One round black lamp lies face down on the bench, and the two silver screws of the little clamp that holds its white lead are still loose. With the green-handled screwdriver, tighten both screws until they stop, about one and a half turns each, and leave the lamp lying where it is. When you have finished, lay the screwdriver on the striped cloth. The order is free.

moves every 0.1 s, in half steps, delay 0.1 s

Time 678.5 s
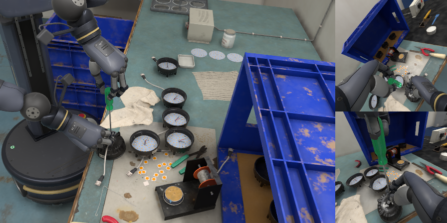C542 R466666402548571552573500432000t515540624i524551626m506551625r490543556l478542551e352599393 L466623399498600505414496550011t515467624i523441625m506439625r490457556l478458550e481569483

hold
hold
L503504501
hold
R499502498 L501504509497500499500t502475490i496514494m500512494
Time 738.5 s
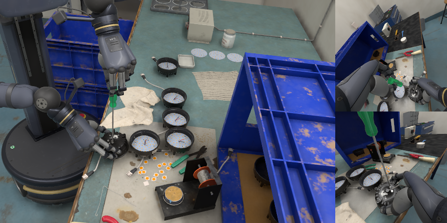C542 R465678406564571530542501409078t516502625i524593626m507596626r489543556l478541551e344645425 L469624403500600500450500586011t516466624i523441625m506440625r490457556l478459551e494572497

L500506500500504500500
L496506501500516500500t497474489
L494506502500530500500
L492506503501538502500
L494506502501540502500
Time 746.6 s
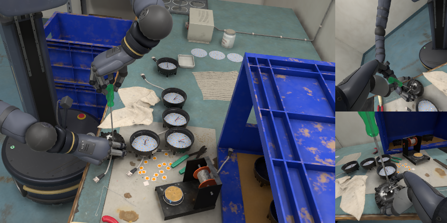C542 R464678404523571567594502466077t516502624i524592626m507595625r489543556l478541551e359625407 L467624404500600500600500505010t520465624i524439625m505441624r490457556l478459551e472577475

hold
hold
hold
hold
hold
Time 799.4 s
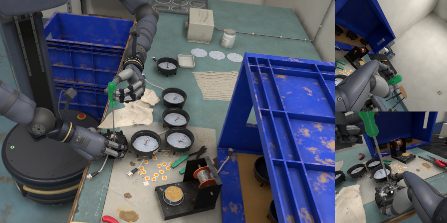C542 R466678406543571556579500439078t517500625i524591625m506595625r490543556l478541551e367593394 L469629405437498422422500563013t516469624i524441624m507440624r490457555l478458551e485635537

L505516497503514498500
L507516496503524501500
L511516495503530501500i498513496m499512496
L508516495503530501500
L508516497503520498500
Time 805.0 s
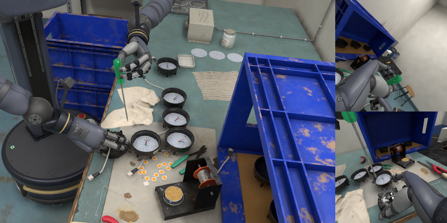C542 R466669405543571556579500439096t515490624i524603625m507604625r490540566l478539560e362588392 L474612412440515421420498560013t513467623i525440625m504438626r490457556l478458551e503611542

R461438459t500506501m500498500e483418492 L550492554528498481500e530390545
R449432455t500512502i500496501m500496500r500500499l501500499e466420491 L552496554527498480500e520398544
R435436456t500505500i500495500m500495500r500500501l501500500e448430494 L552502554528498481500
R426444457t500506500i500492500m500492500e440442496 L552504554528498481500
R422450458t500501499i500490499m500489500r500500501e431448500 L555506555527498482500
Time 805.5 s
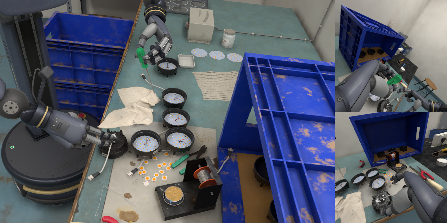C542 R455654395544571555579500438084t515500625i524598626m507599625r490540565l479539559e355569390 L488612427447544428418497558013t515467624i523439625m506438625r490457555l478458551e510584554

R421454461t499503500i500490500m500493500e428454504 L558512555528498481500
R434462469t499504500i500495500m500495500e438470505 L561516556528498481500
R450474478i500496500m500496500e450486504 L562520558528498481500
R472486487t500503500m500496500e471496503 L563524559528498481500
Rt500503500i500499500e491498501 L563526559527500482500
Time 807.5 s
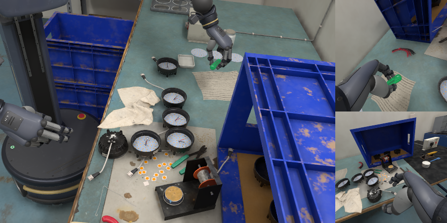C542 R436642385543571556579500439062t515508625i524586625m506585625r490540566l479539560e336560391 L552654487497600495413499549013t515467624i523439625m506438625r490457556l478458551e506575572

L512592511507500496500e509532466
L507576507
L502556503
L498530501
Lt505468485i498519493m499516493
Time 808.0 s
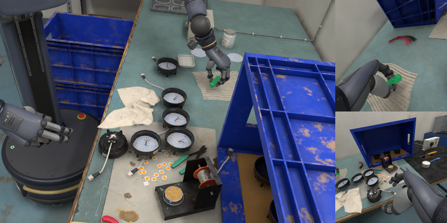C542 R436643385543571556579500439062t515508625i524586625m506585625r490540566l479539560e336560391 L555675490500600500413500549013t515467624i523439625m506438625r490457556l478458551e508582564

hold
hold
hold
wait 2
R498498501
hold
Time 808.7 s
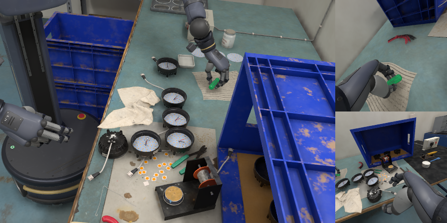C542 R436642385543571556579500439062t515508625i524586625m506585625r490540566l479539560e336560391 L555677490500600500413500549013t515467624i525439625m505438625r490457556l478458551e508583563

hold
hold
L500502500
L500504500
L500508500
L500508500
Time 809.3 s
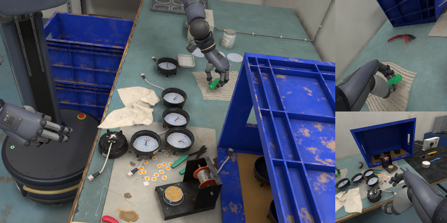C542 R435642385543571556579500439062t515508625i524586625m506585625r490540566l479539560e336560391 L555678490500600500413500549013t515467624i525439625m505438625r490457556l478458551e508583563

L500508500
L500508500
L500510500
L500508500
L500508500
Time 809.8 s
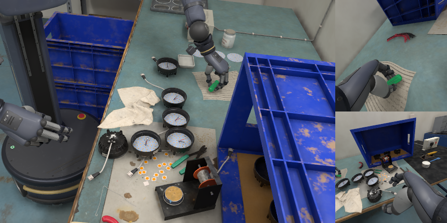C542 R435642385543571556579500439062t515508625i524586625m506585625r490540566l479539560e336560391 L555680490500600500413500549013t515467624i525439625m505438625r490457556l478458551e508584562

L500508500
L500510500
L500508500
L500508500
L500508500
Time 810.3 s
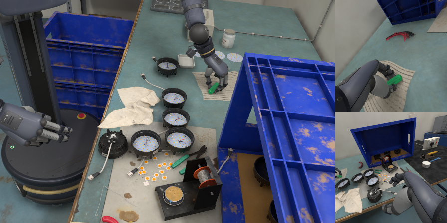C542 R435642385543571556579500439062t515508625i524586625m506585625r490540566l479539560e336560391 L555682489500600500413500549013t515467624i525439625m505438625r490457556l478458551e508585561

L500500500t504465484m500519491
hold
L500500500
hold
hold
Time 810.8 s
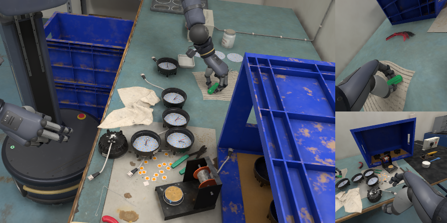C542 R435642385543571556579500439062t515508625i524586625m506585625r490540566l479539560e336560391 L555682489500600500413500549013t515467624i525440625m508439625r490457556l478458551e508586561

hold
Li495518493
Lt503472489i496513495m497514494r500501502l500501501
L499500503t501491497i499501499m498502498r500503503l501502503
Lt500507500i500491500m499492500r500502508l501502507
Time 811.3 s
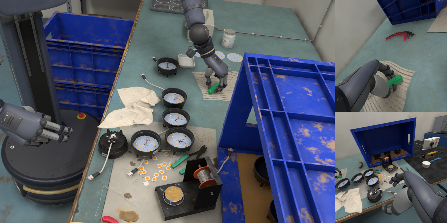C542 R435642385543571556579500439062t515508625i524586625m506585625r490540566l479539560e336560391 L555682489500600500413500549013t515468624i524440625m507439625r490458556l478459551e508586561

Lt500511500i500489500m500489500r500502508l501502507
Lt500513501i500489500m500489500
Lt500508500i499494500m500494500r500500502
Lt500502500m500499500r500500502l500500501
L500498500t500501500i500499500m500499500
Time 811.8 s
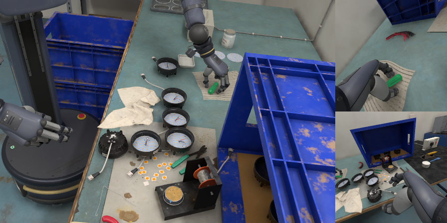C542 R435642385543571556579500439062t515508625i524586625m506585625r490540566l479539560e336560391 L555682490500600500413500549037t515479624i524427625m506427625r490460565l479461559e508586561

L500474500i500499500
L500444500t500503500i500498500m500498500
L493416500t500504500i500496500m500496500
L483402504t500502500i500498500m500498500
L473398506t500508500i500492500m500492500
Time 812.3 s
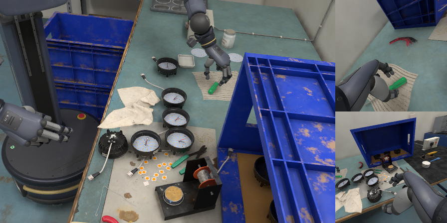C542 R435642385543571556579500439062t515508625i524586625m506585625r490540566l479539560e336560391 L554666490500600500413500549044t515483624i524424625m506423625r490460566l478461559e507579569

Re500500500 L465402509t500502500i500498500m500498500e484468549
L467418508t500509500i500492500m500492500
L474438508
L486466504
L496488501
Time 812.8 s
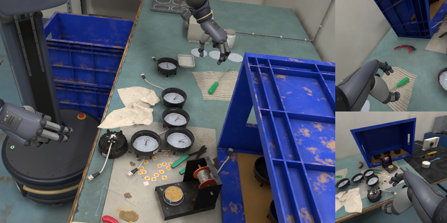C542 R435642385543571556579500439062t515508625i524586625m506585625r490540566l479539560e336560391 L546647492500600500413500549061t515492624i524415625m506415625r490460566l478461559e504574579

hold
hold
hold
hold
hold
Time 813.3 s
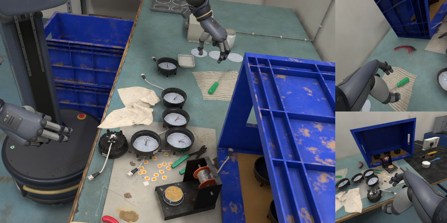C542 R435642385543571556579500439062t515508625i524586625m506585625r490540566l479539560e336560391 L546647492500600500413500549062t514492624i524415625m506415625r490460566l478461559e504574579

hold
hold
hold
hold
hold
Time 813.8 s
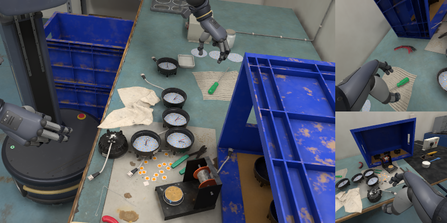C542 R435642385543571556579500439062t515508625i524586625m506585625r490540566l479539560e336560391 L546647492500600500413500549062t514492624i524415625m506415625r490460566l478461559e504574579

done
